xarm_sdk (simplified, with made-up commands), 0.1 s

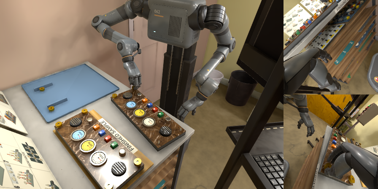R 370 -37 942, 1 0 -100, 47 88 0, 23, tips 17 24 124, 25 62 124, 6 65 124, -14 43 56. L 252 250 782, 0 0 -100, -87 50 0, 80, tips 17 2 123, 28 -94 124, 6 -95 125, -17 -96 121. Base. Camera 1061 502 1533, -65 -46 -60, -59 81 1
right.set_servo_cartesian([370.3, -36.9, 942.5, 179.8, 0.7, 151.9])
right.set_gripper_position(204)
right.move_thumb(16.9, 23.6, 124.5)
right.move_index(24.8, 61.6, 124.2)
right.move_middle(5.6, 64.6, 123.9)
right.move_ring(-13.6, 42.9, 56.3)
left.set_servo_cartesian([251.7, 250.4, 782.2, -179.9, -0.3, -119.9])
left.set_gripper_position(707)
left.move_thumb(16.6, 1.5, 123.4)
left.move_index(27.9, -94.4, 124.5)
left.move_middle(5.6, -95.2, 124.6)
left.move_ring(-17.0, -95.6, 121.1)
base.move(0.0, 0.0, 0.0)

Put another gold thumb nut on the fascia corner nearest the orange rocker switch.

right.set_servo_cartesian([368.3, -37.7, 944.4, 179.8, 0.7, 171.9])
right.set_gripper_position(296)
right.move_thumb(16.9, 20.3, 123.5)
right.move_index(25.8, 70.6, 124.2)
right.move_middle(5.6, 71.6, 123.9)
right.move_ring(-13.6, 41.9, 61.3)
left.set_servo_cartesian([251.9, 250.6, 781.9, -179.9, -0.3, -119.9])
left.set_gripper_position(711)
left.move_thumb(16.2, 1.4, 123.5)
left.move_middle(5.6, -94.5, 124.6)
left.move_ring(-16.5, -95.5, 121.1)
